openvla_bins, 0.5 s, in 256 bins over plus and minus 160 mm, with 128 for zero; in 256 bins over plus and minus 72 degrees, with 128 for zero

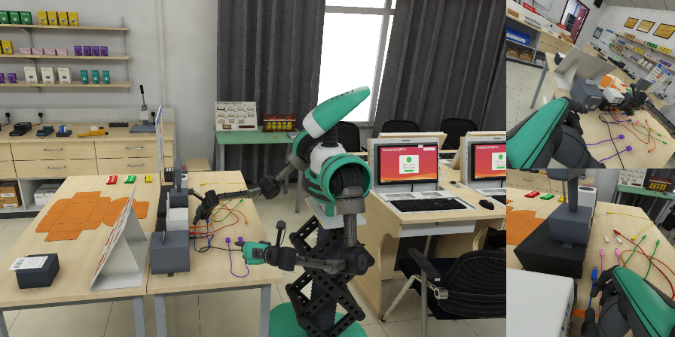R -290 266 1795, -49 84 24, 3 -26 97, 9, tips 15 30 106, 18 63 108, 7 44 67, -10 40 59, -22 40 53. L -2 274 1322, -2 6 100, 100 2 2, 72, tips 15 12 123, 15 -106 124, 6 -44 74, -10 -40 67, -21 -39 60. Base. Camera 934, 3 -94 -35

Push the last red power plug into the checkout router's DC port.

156 81 199 131 137 133 20 128 129 128 128 128 128 128 127 132 128 128 130 128 127 130 128 128 128 128 128 128 191 128 128 128 128 128 128 128 128 128 128 128 128 128 128 128 128 128 128
